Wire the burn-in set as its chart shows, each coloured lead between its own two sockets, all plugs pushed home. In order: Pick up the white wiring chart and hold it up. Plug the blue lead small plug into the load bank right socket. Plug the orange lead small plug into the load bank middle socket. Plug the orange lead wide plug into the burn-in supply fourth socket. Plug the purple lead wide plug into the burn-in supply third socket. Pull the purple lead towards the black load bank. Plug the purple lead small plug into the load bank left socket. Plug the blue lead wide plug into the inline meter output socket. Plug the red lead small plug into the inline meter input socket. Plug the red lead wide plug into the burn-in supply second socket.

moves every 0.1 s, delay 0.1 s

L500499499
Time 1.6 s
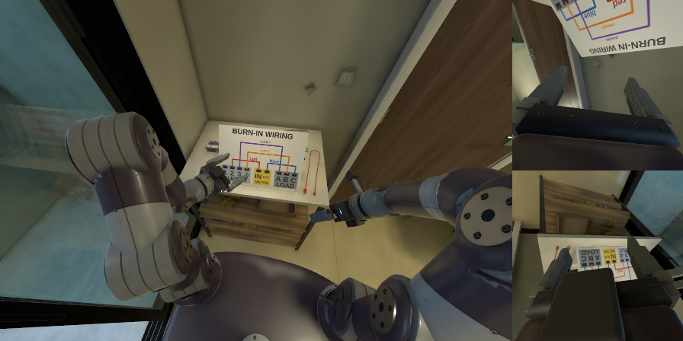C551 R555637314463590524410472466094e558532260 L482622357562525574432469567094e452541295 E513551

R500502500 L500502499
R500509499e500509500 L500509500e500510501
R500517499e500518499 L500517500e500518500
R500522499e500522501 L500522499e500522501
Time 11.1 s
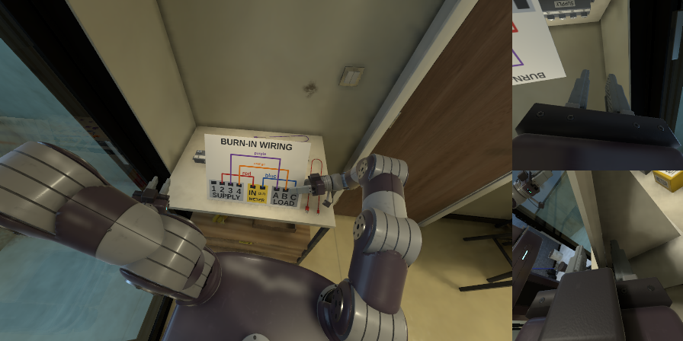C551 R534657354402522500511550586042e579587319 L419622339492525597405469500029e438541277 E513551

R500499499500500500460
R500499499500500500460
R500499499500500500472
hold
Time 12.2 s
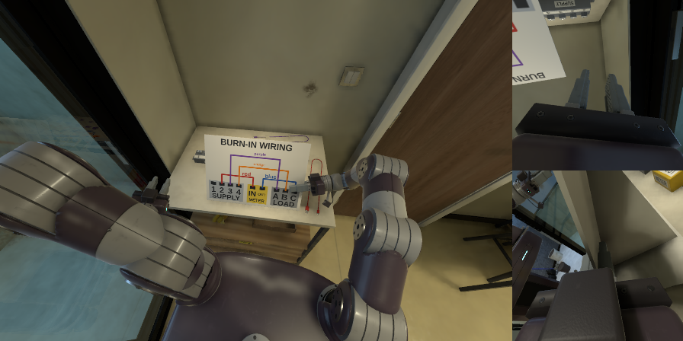C551 R534657354403523500512550586007e578586319 L419621339492525597405469500029e438541277 E513551

R500486497
R500480495
R500475494
R500471494
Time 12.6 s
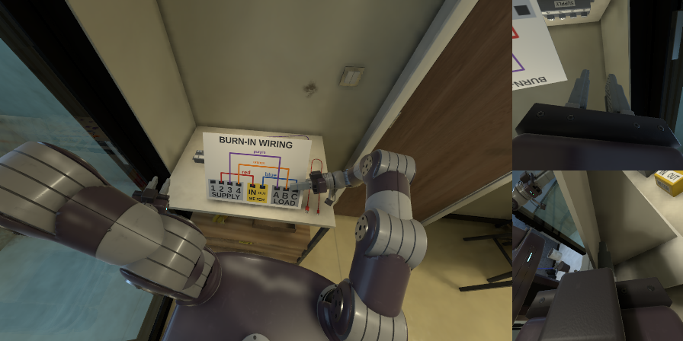C551 R534651353403524500513550586007e578581317 L419621339492525597405469500029e438540277 E513551

R500469493
R500468493
R500467493
R504466494501502502500
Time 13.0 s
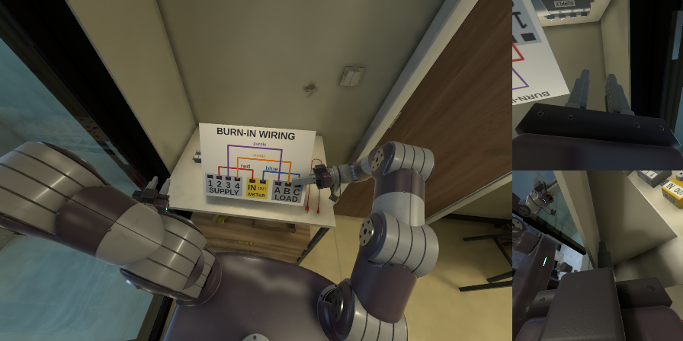C551 R534637350403524500513550586007e577570312 L419621339492525597405469500029e438540277 E513551

R508464495501504502500
R514461496501506502500
R519459497500509502500
R523456497501511502500
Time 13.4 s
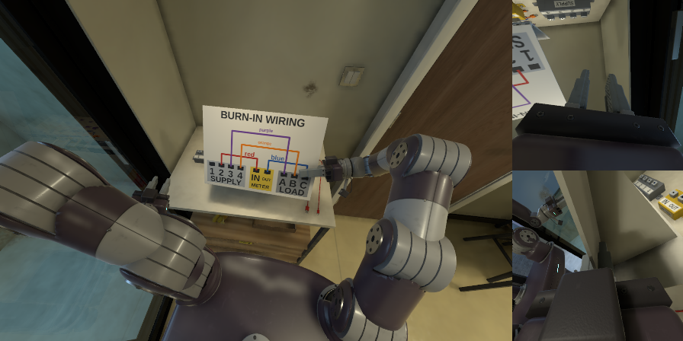C551 R539622349403524509520550584007e577558303 L419622339492525597405469500029e438541277 E513551

R526455498501512502500
R529460498501513502500
R533465498501514502500
R538473498501514501500
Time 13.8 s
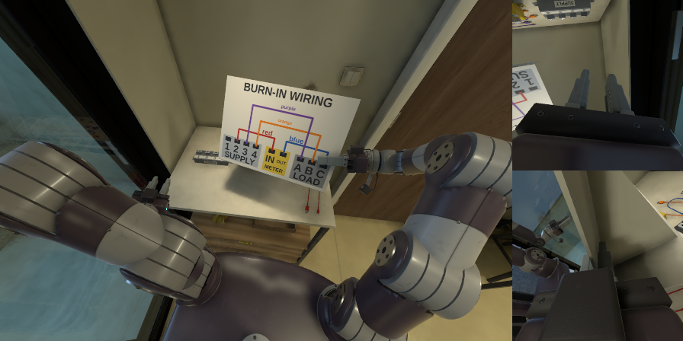C551 R551604348407524530538550578007e578546289 L419621339492525597405469500029e438541277 E513551

R543481498501514501500
R548489497501514501500
R551496497502513501500
R549499497502512501500
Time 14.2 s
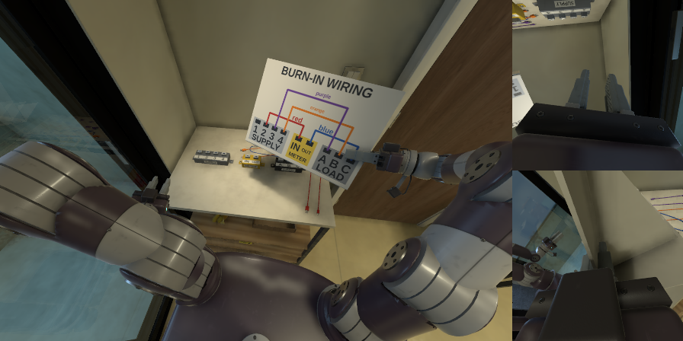C551 R571597347416524549554550568007e581542280 L419621339492525597405469500029e438541277 E513551

R543499497501510501500
R534499497501507501500
R524500497501504501500
R512499499502502501500
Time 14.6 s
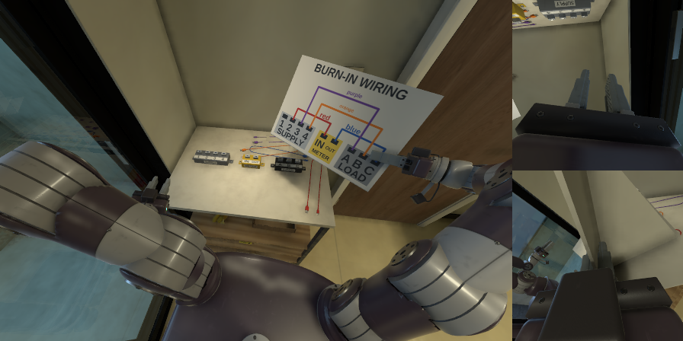C551 R589597346424524560563550560007e588544277 L419621339492525597405469500029e438541277 E513551

R503499500502501501500
hold
hold
R500498499502500501500
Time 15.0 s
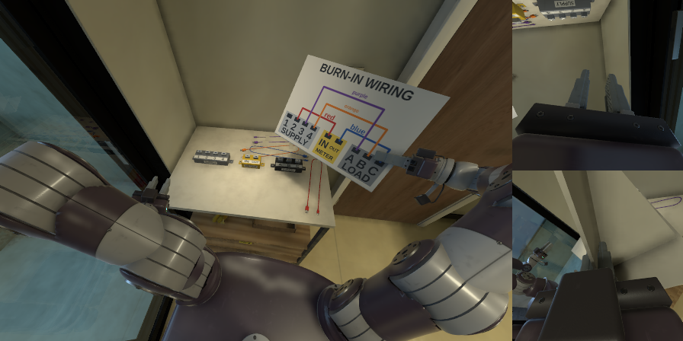C551 R591597346425524561564550559007e590545276 L419621339492525597405469500029e438541277 E513551

hold
R499499500502500502500 B500501498
R499499500 B499502493
R499498499 B498504486
B497507478
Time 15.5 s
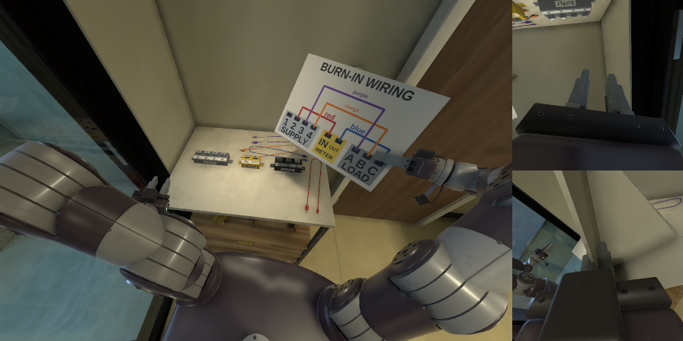C551 R591597346424522561563550559007e590545276 L419621339492525597405469500029e438541277 E513551

B496510470
B496512462
B495514455
B494516450
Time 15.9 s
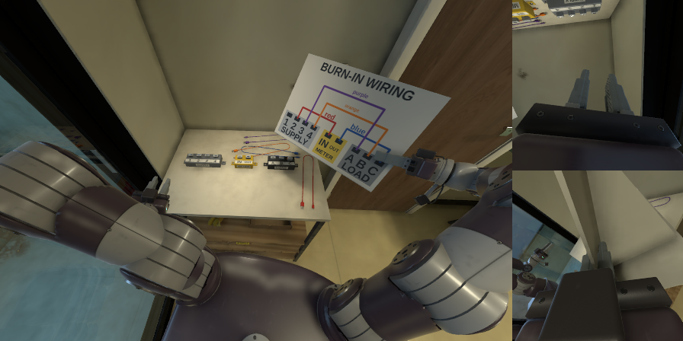C551 R591597346424522561563550559007e590545277 L419621339492525597405469500029e438541277 E513551

B493518444
B493519438
B493521433
B492523429
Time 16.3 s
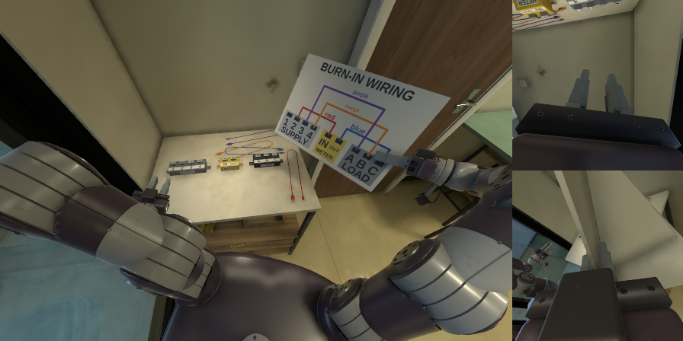C551 R591597346424522561563550559007e590545277 L419621339492525597405469500029e438541277 E513551

B492524426
B492524423
B491525421
B491526419
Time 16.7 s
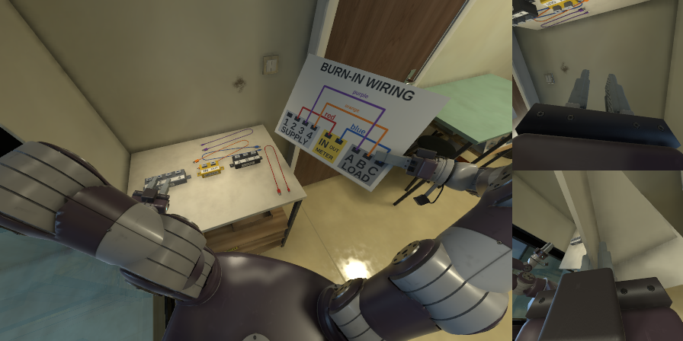C551 R591597346424522561563550559007e590545277 L419621339492525597405469500029e438541277 E513551

B491526419
B491526419
B491525420
B492525422
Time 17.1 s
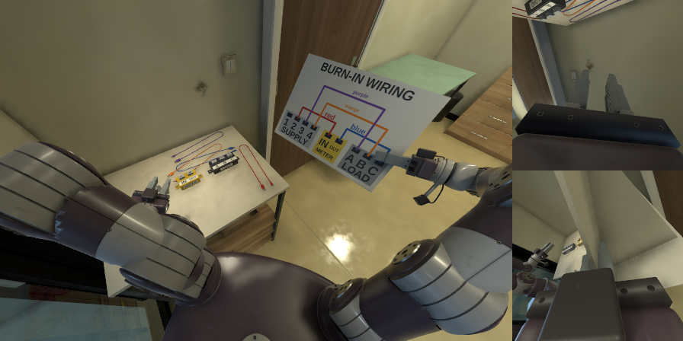C551 R591597346424522562563550559007e590545277 L419621339492525597405469500029e438541277 E513551

B492524424
B492523427
B492522431
B493520437
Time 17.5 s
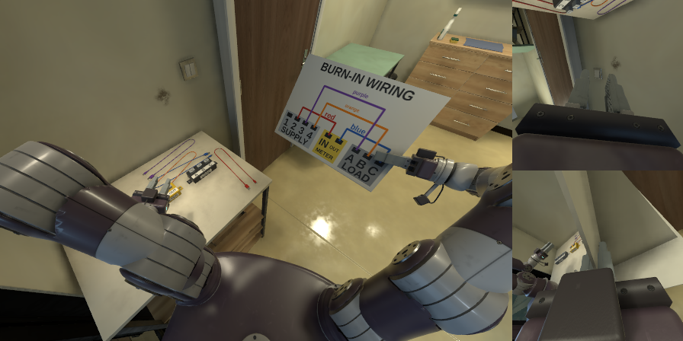C551 R591597346424522562563550559007e590545277 L419621339492525597405469500029e438541277 E513551

B493519442
B494517446
B495515452
B495513459
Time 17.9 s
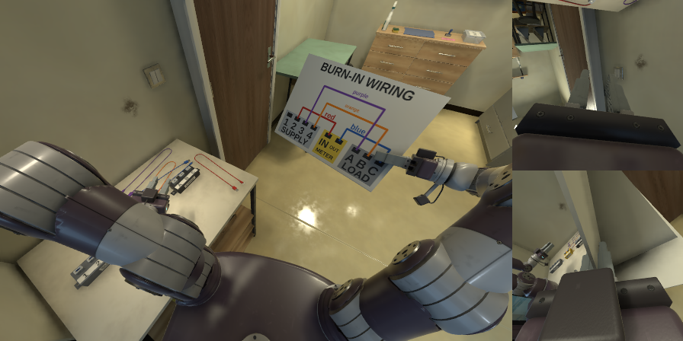C551 R591597346424522562563550559007e590545277 L419621339492525597405469500029e438541277 E513551

B496510467
B497508474
B497506481
B498503489
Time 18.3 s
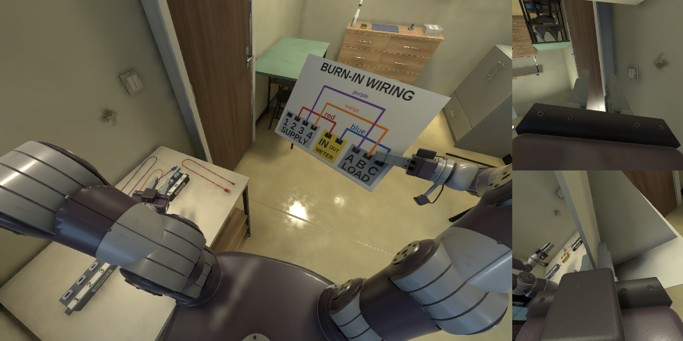C551 R591597346424522562563550559007e590545277 L419621339492525597405469500029e438541277 E513551

hold
hold
hold
R500498500502500501500
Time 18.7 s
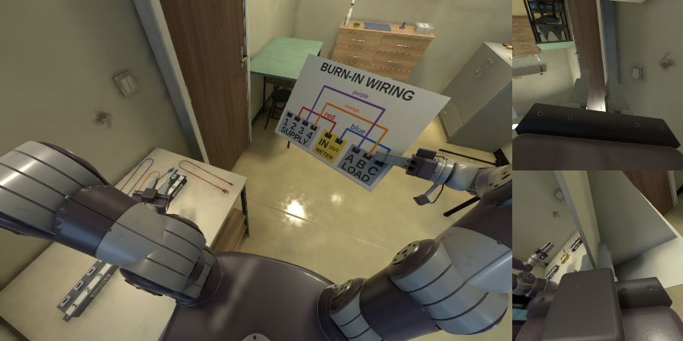C551 R591597346424522561563550559007e590545277 L419621339492525597405469500029e438541277 E513551

R499498499
hold
hold
hold
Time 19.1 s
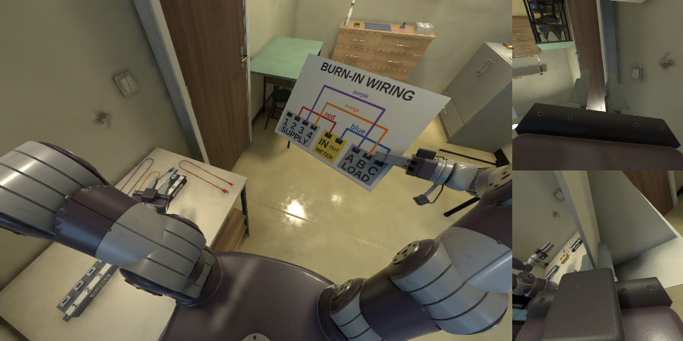C551 R591597346424522562563550560007e590545277 L419621339492525597405469500029e438541277 E513551

E504500
E522500
E551501
E585501
E614502
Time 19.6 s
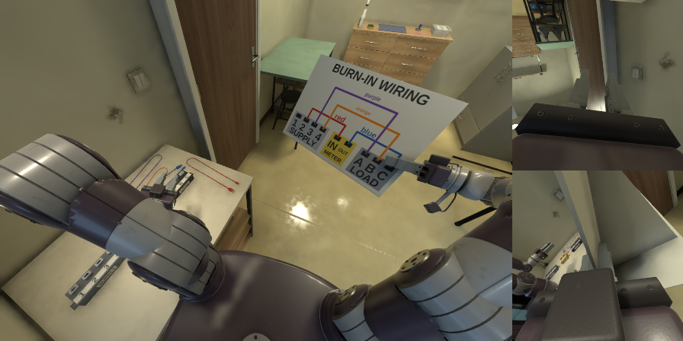C551 R600597338430522568568550554007e594545269 L428621346500525597405469508029e442540282 E518551

E632502
E635502
E625502
E602502
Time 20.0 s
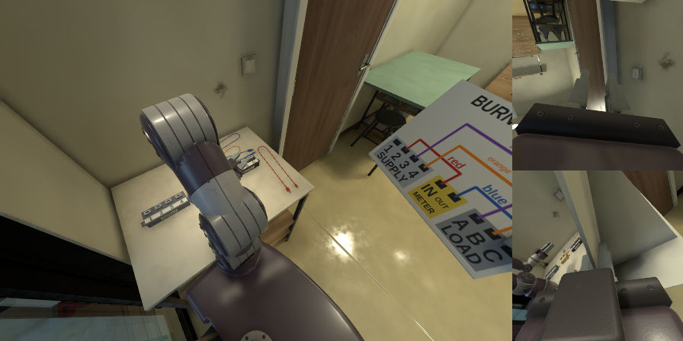C552 R641597272474522594586550512007e600545216 L497621366549525583422469555029e477540304 E548552

E568501
hold
hold
R499499500
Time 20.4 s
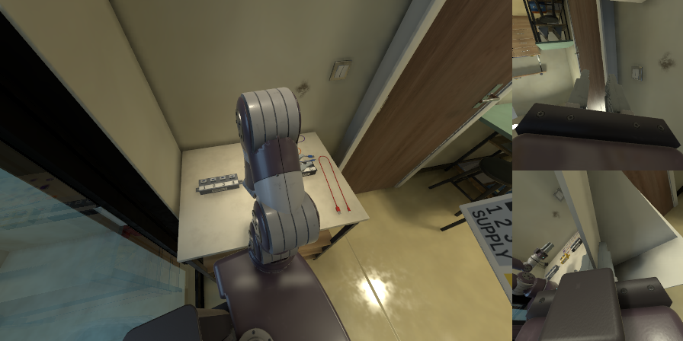C552 R647597219509522597585550481007e588545181 L545621358576525561447469579029e504540308 E569552

hold
hold
hold
L500500501500500500495
L505504508498501502500
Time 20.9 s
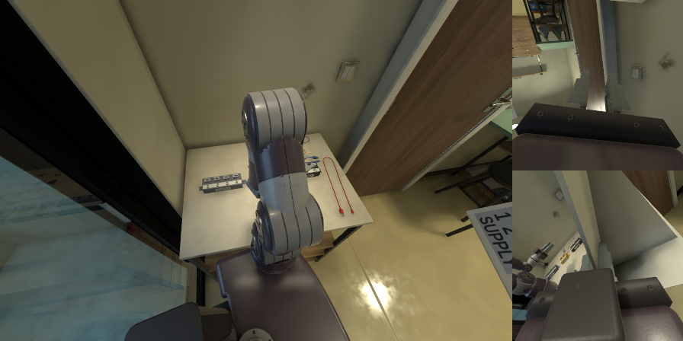C552 R646597217511522597584550479007e588545180 L547621358577525559448469580029e506540308 E570552

L511510517496503505500
L517514525494505507500
L521517531492505508500
L523519534492505509500
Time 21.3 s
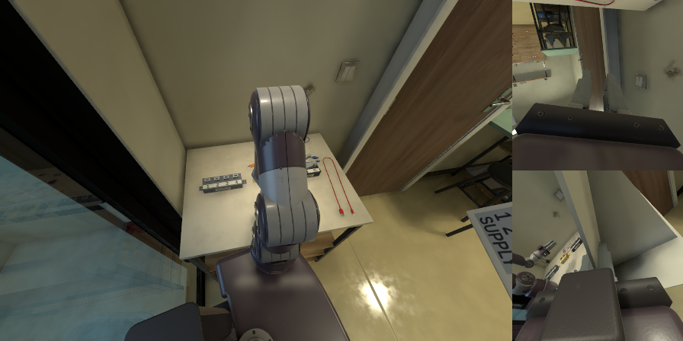C552 R646597217511522597584550479007e588545180 L553625365577533554454471584024e509541313 E570552

R499498500 L524519534492506509500
L523519535491506510500
L523519535491505510500
L523518535492505510500
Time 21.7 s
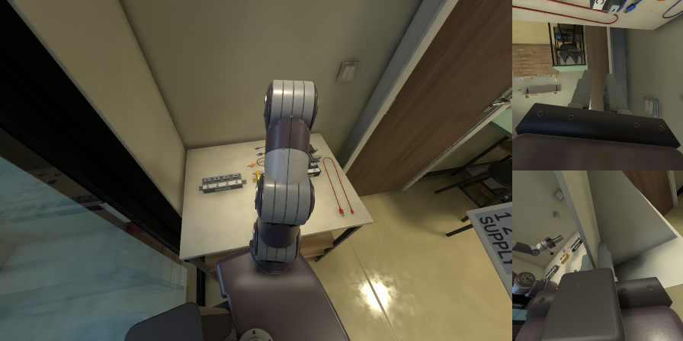C552 R646597217511522597584550479007e588545180 L564634380576549541465477591024e515544324 E570552

L522518534492506510500
L520521531492505509500
L517524528492505509500
L514527522492505509500
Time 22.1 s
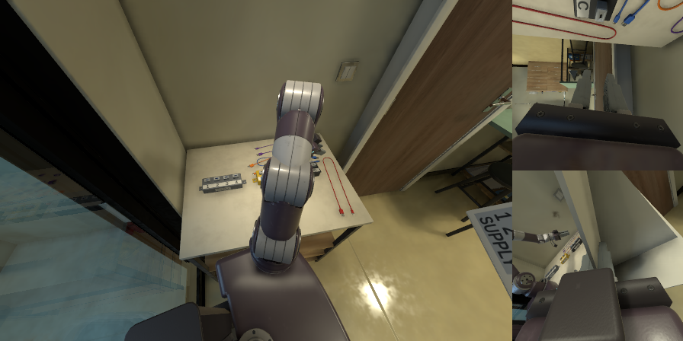C552 R646597217511522597584550479007e588545179 L575643395571565527477486596024e523552337 E570552

L511530517493505509500
L508532514493505509500
L507531512493505508500
L505526510495503506500
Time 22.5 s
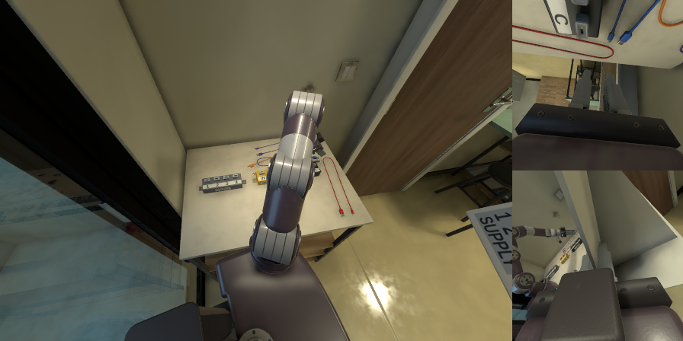C552 R646597217511522597584550479007e587545179 L581657403563576512487495599024e529564348 E570552

L503519507497502504500
L502509503
L500502500
L499499499
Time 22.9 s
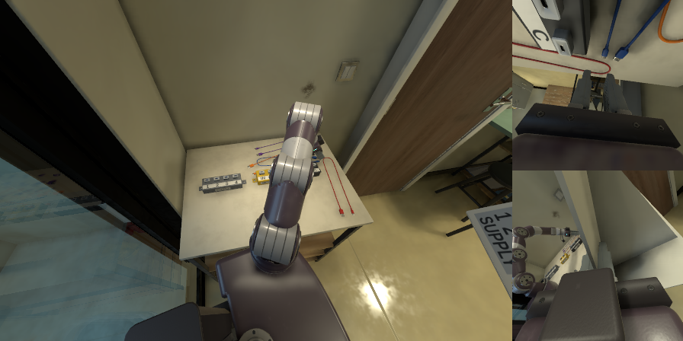C552 R646597217511522597584550479007e587545179 L583666406559581505491501600024e532574353 E570552

hold
L499500500
L500508501501499497500
L501516502501498493500
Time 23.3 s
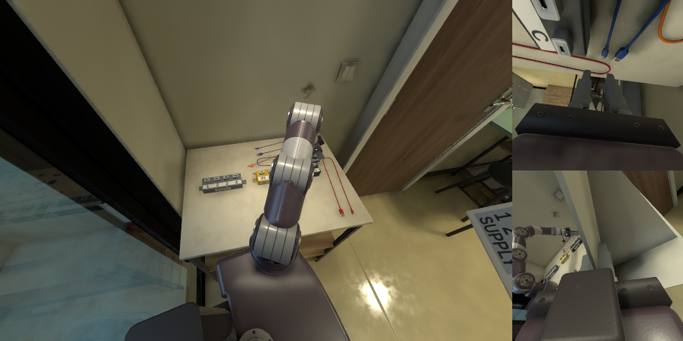C552 R646597217511522597584550479007e587545179 L583666406559581505491500600024e532574353 E570552

L501519502501498491500
L500517503502498492500
L500513502501499494500
L500507500501499497500
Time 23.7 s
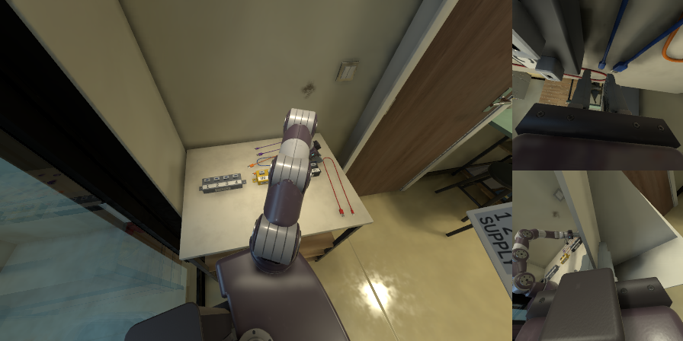C552 R646597217511522597584550479007e587545179 L584674407567574508488500599024e531582356 E570552

L499506499
L499506499500500499500
L499508499
L499510499
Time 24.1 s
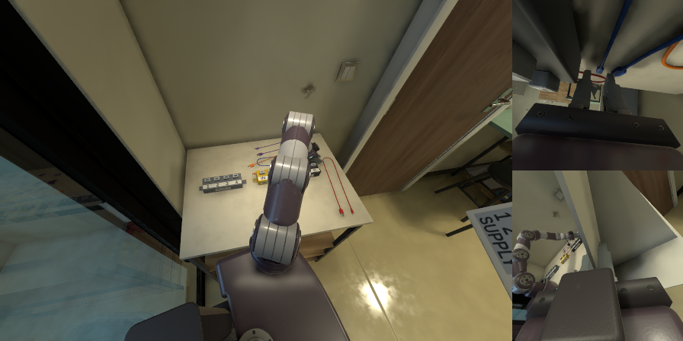C552 R646597217511522597584550479007e588545180 L584675409570571510488499599023e530584358 E570552

hold
hold
hold
L498505499
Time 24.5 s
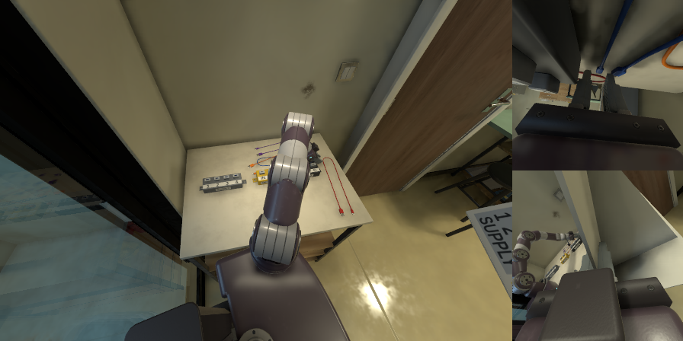C552 R646597217511522597584550480007e588545180 L584675409570570510488498599023e530585359 E570552

L496501498498500502477
L496500498
hold
hold
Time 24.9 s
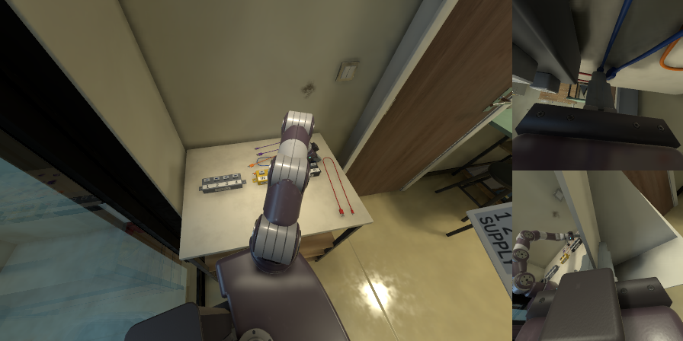C552 R646597217511522597584550479007e587545179 L583675408569571509488499599000e530583357 E570552

L499499499
hold
hold
hold
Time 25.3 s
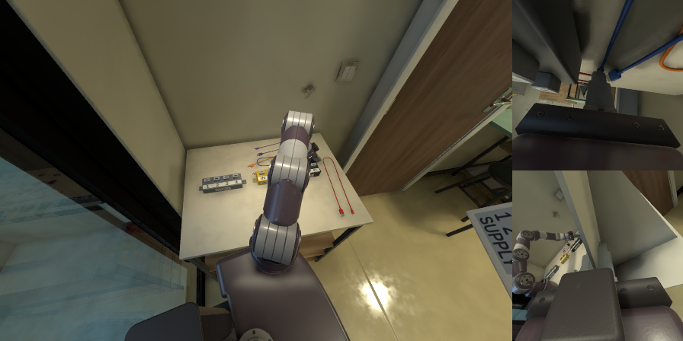C552 R646597217511522597584550479007e587545179 L583675408569572509488499599000e530583357 E570552

hold
hold
hold
hold
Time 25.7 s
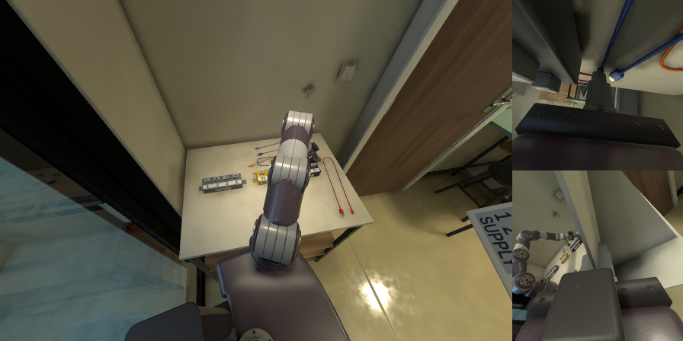C552 R646597217511522597584550479007e587545179 L583676408569572509488499599000e530583357 E570552

hold
hold
hold
hold
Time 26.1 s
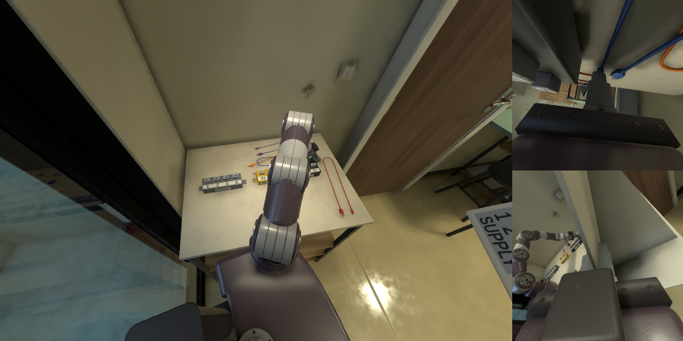C552 R646597217511522597584550479007e587545179 L583676408569572509488499599000e530583357 E570552

hold
hold
hold
hold
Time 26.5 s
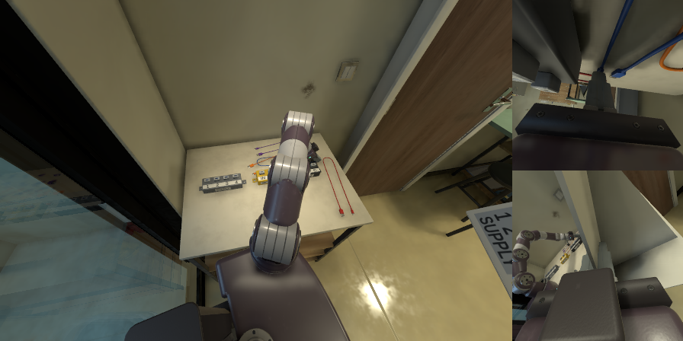C552 R646597217511522597584550479007e587545179 L583676408569572509488499599000e530583357 E570552

L499499499500500499519
hold
L499498500
hold
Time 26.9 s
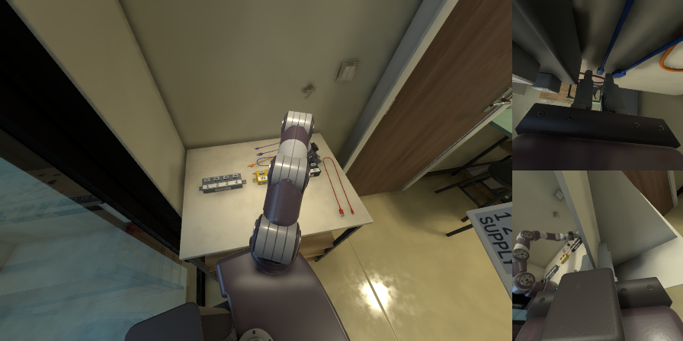C552 R646597217511522597584550479007e587545179 L583676408570571509488500599019e530583357 E570552

L499499499
L499502498
L499505499
L501505500
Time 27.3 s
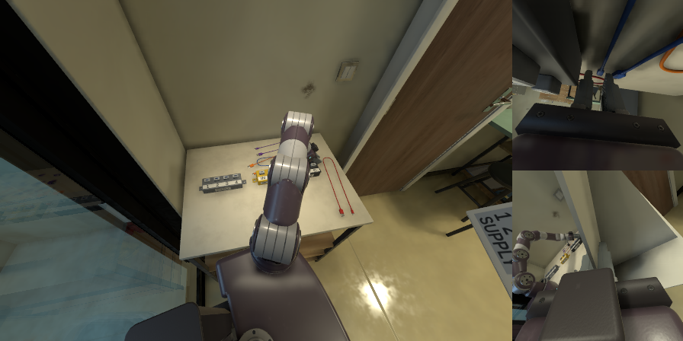C552 R646597217511522597584550479007e587545179 L583676408570571509488500599019e529584357 E570552

L503504500
L503503499
hold
hold
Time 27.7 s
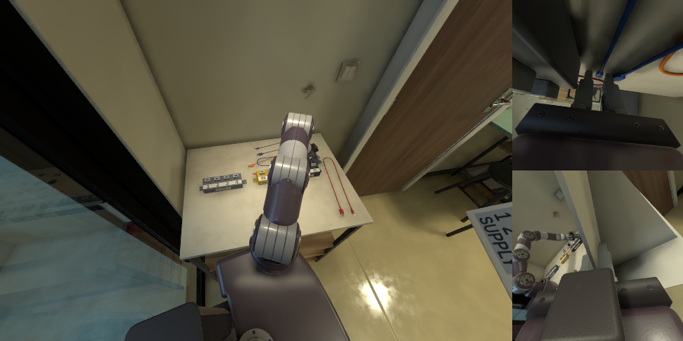C552 R646597217511522597584550479007e588545180 L583677408569571509488499599019e530585358 E570552

L501501500
L499500500500500500481
L499499500
hold
hold
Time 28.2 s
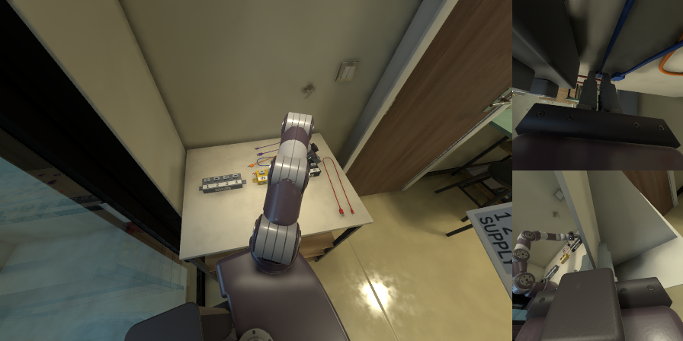C552 R646597217511522597584550479007e588545179 L583677408569572509488499599010e530585358 E570552

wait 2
L499493498501500501500
L499485497503501502500
L498477497508505504500
L497473496513508508500
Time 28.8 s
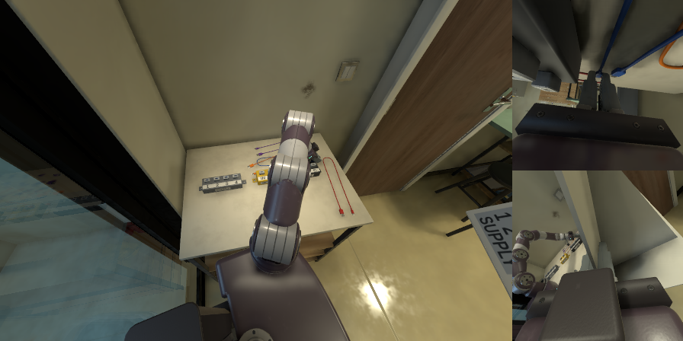C552 R646597217511522597584550479007e587545179 L583674407568572510488497599010e530581356 E570552

L497471496518510512500
L497470496522511514500
L496469497523511516500
L495470497523511518500
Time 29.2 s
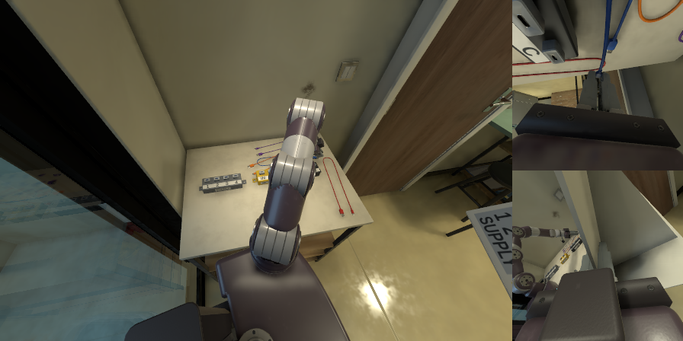C552 R646597217511522597584550479007e587545179 L582662407558578522505470595010e532567348 E570552

L495473496522510519500
L495477494521509519500
L494484490521509520500
L493491485520509522500
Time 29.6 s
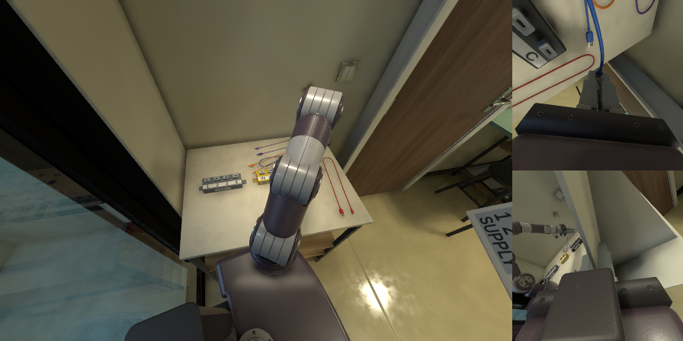C552 R646597217511522597584550479007e587545179 L580650405541581541530445578010e535554336 E570552

L492496482518509524500
L491500481516510524500
L492505484515510525500
L493510488514510526500
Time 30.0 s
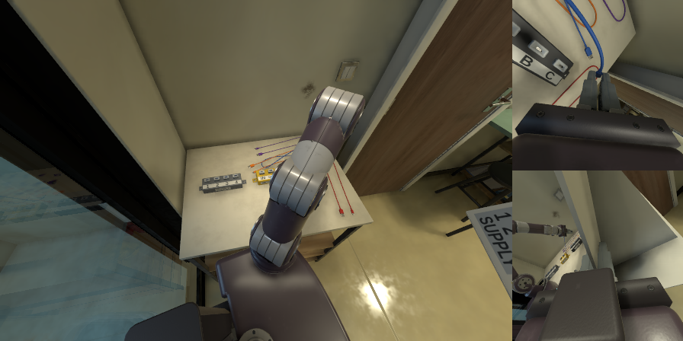C552 R646597217511522597584550479007e587545180 L576648398520578559560442556010e539550327 E570552

L494515491512511527500
L495519493511512528500
L496520494509513526500
L496519494507512523500
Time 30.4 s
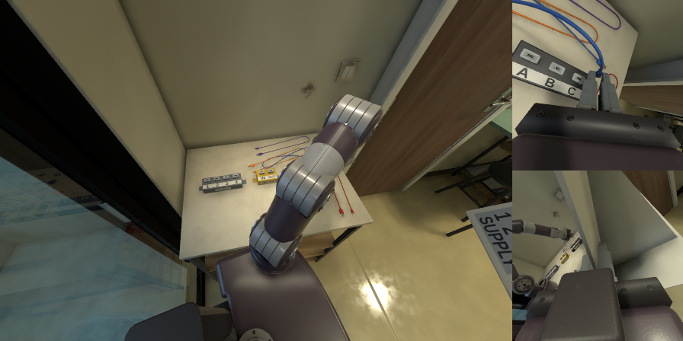C552 R646597217511522597584550479007e587545180 L574655394500570572587465534010e549555326 E570552

L497516495505510518500
L498511496504507511500
L498506497502503505500
hold
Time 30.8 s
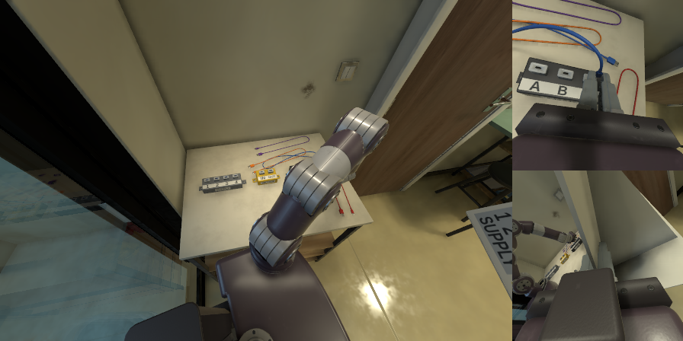C552 R646597217511522597584550479007e587545179 L573662391493562578598489518010e556563327 E570552

hold
hold
L498499501
L497501501
L495502501501499499500
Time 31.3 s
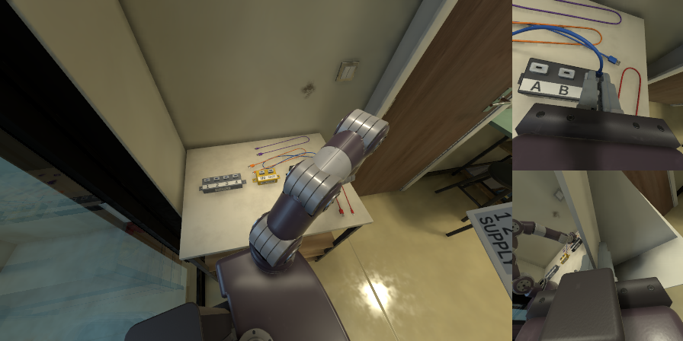C552 R646597217511522597584550479007e587545180 L573662391493562578598490518010e556563327 E570552

L495502502
L497503501
L499504500
L499504500
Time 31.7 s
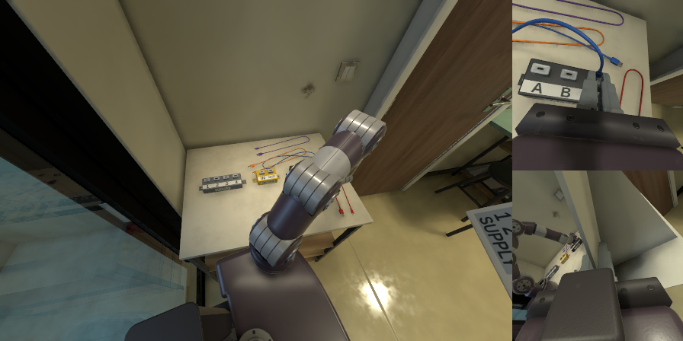C552 R646597217511522597584550479007e587545180 L571664392492562578598489518010e556565328 E570552

L499505499
L499499500
hold
L499499500
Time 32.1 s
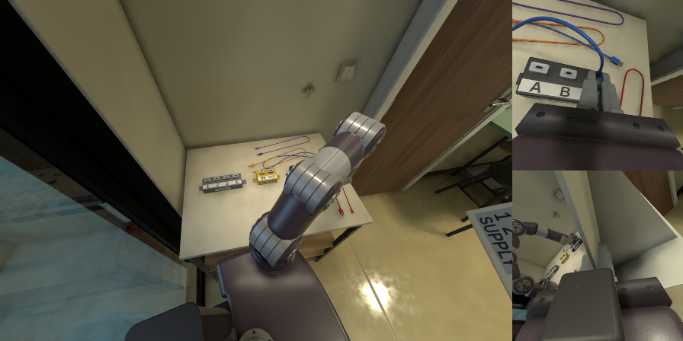C552 R646597217511522597584550479007e587545180 L572665392492561579598489518010e557566329 E570552

hold
hold
hold
L499501499
L499502498
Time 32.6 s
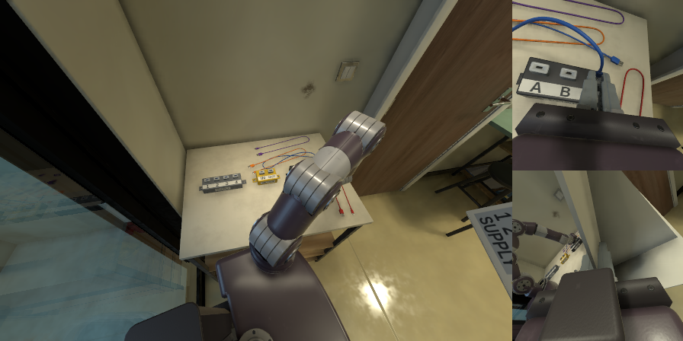C552 R646597217511522597584550479007e587545180 L571665392492561578598489518010e556565328 E570552

L499502497
L499502496
L499502496
L498502496498500500500
